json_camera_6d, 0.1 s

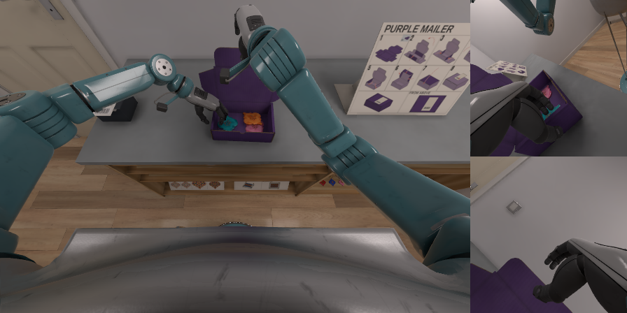R 17 -299 416, -12 -24 96, -13 -96 -26, 47, tips 15 16 124, 21 78 125, 4 78 125. L -79 -131 580, 11 46 88, -99 -1 12, 36, tips 15 -21 125, 21 -72 126, 4 -73 126. Base. Head 0 63. Camera 1279, 0 -45 -89
{"right": {"position": [0.017, -0.299, 0.416], "rotation": [-0.984, 0.156, -0.081, -0.131, -0.957, -0.259], "gripper": 0.047, "thumb": [0.015, 0.016, 0.124], "index": [0.021, 0.078, 0.125], "middle": [0.004, 0.078, 0.125]}, "left": {"position": [-0.079, -0.131, 0.580], "rotation": [-0.060, 0.890, -0.451, -0.992, -0.006, 0.122], "gripper": 0.036, "thumb": [0.015, -0.021, 0.125], "index": [0.021, -0.072, 0.126], "middle": [0.004, -0.073, 0.126]}, "base": [0.000, 0.000, 0.000], "head": [0.000, 1.101]}

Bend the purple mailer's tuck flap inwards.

{"right": {"position": [0.014, -0.297, 0.437], "rotation": [-0.989, 0.134, -0.069, -0.112, -0.958, -0.263], "gripper": 0.047, "thumb": [0.015, 0.016, 0.124], "index": [0.021, 0.078, 0.125], "middle": [0.004, 0.078, 0.125]}, "left": {"position": [-0.079, -0.125, 0.593], "rotation": [-0.060, 0.891, -0.451, -0.993, -0.005, 0.121], "gripper": 0.037, "thumb": [0.015, -0.021, 0.125], "index": [0.021, -0.073, 0.126], "middle": [0.004, -0.073, 0.126]}, "base": [0.000, 0.000, 0.000], "head": [-0.001, 1.101]}
